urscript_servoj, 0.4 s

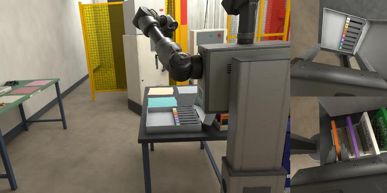R joints 83 36 -119 116 -30 -5 63, 406 -96 77, -7 57 -82, 99 12 0, 14. L joints 132 29 -128 90 -75 36 144, 557 301 390, 0 0 -100, 0 -100 0, 110. Torso joints 792. Base. Camera -895 367 662, 95 6 -31, 4 -100 -6
servoj([1.4472, 0.6278, -2.0706, 2.0196, -0.5166, -0.0796, 1.0969]) # right
rq_move(223) # right
servoj([2.3025, 0.4979, -2.2411, 1.5722, -1.3043, 0.6270, 2.5124]) # left
rq_move(0) # left
set_torso([0.792])
set_base([0.000, 0.000, 0.0000])

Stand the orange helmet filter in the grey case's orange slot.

servoj([1.4469, 0.6302, -2.0705, 2.0207, -0.5168, -0.0792, 1.0954]) # right
rq_move(237) # right
set_base([0.000, 0.000, -0.0002])
